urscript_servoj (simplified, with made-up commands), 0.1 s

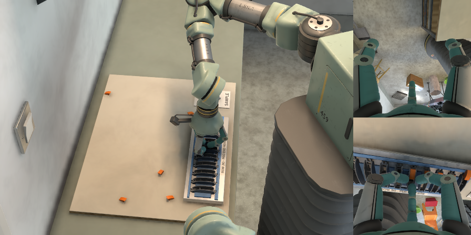R joints 83 63 -117 136 -142 83 10, 308 -284 863, 1 0 -100, -71 -70 0, 14, tips 0 -16 133, 13 9 133, -11 6 132. L joints 107 47 -98 92 -117 115 -84, 522 292 1106, 0 0 -100, 0 -100 0, 142, tips 0 82 147, 71 -41 147, -71 -41 147. Torso joints 419. Base. Camera 722 750 2113, -21 -67 -71, -95 31 -1
right: servoj([1.4506, 1.1017, -2.0391, 2.3790, -2.4745, 1.4553, 0.1783])
right: rq_move(230)
right: set_thumb([0.000, -0.016, 0.133])
right: set_index([0.013, 0.009, 0.133])
right: set_middle([-0.011, 0.006, 0.132])
left: servoj([1.8646, 0.8260, -1.7070, 1.6072, -2.0407, 2.0150, -1.4656])
left: rq_move(0)
left: set_thumb([0.000, 0.082, 0.147])
left: set_index([0.071, -0.041, 0.147])
left: set_middle([-0.071, -0.041, 0.147])
set_torso([0.419])
set_base([0.000, 0.000, 0.0000])

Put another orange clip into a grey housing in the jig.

right: servoj([1.4669, 1.0988, -2.0046, 2.3824, -2.4517, 1.4936, 0.2513])
right: rq_move(221)
right: set_thumb([0.000, -0.019, 0.133])
right: set_index([0.015, 0.009, 0.133])
right: set_middle([-0.015, 0.008, 0.133])
